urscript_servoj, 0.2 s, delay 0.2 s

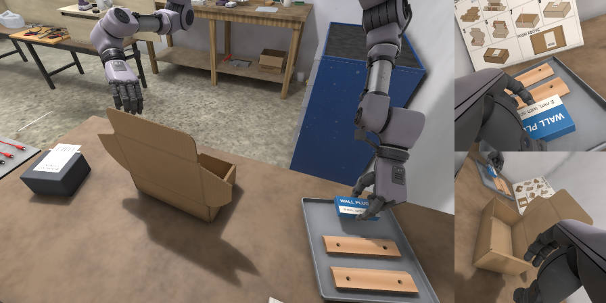R joints -13 6 116 48 -70 -69, 399 -166 175, 29 15 -94, 39 88 26, 41, tips 15 19 125, 23 75 126, 5 75 125, -13 75 122, -34 75 109. L joints -20 35 81 38 -22 22, 358 511 60, 13 -23 -96, -92 -40 -3, 30, tips 14 -16 124, 23 -76 126, 5 -45 63, -12 -43 55, -28 -40 51. Torso joints 705. Base. Camera 802 357 561, -65 -32 -69, -45 89 1
servoj([-0.2188, 0.1015, 2.0183, 0.8356, -1.2136, -1.2094]) # right
rq_move(146) # right
set_thumb([0.015, 0.019, 0.125]) # right
set_index([0.023, 0.075, 0.126]) # right
set_middle([0.005, 0.075, 0.125]) # right
set_ring([-0.013, 0.075, 0.122]) # right
set_little([-0.034, 0.075, 0.109]) # right
servoj([-0.3405, 0.6112, 1.4179, 0.6595, -0.3854, 0.3917]) # left
rq_move(176) # left
set_thumb([0.014, -0.016, 0.124]) # left
set_index([0.023, -0.076, 0.126]) # left
set_middle([0.005, -0.045, 0.063]) # left
set_ring([-0.012, -0.043, 0.055]) # left
set_little([-0.028, -0.040, 0.051]) # left
set_torso([0.705])
set_base([0.000, 0.000, 0.0000])

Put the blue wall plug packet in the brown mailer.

servoj([-0.2169, 0.1021, 2.0161, 0.8360, -1.2134, -1.2097]) # right
rq_move(147) # right
servoj([-0.3250, 0.6908, 1.5578, 0.5827, -0.5188, 0.5644]) # left
rq_move(215) # left
set_thumb([0.018, -0.037, 0.120]) # left
set_index([0.021, -0.055, 0.121]) # left
set_ring([-0.012, -0.042, 0.056]) # left
set_little([-0.027, -0.040, 0.051]) # left
set_base([0.000, 0.000, 0.0001])
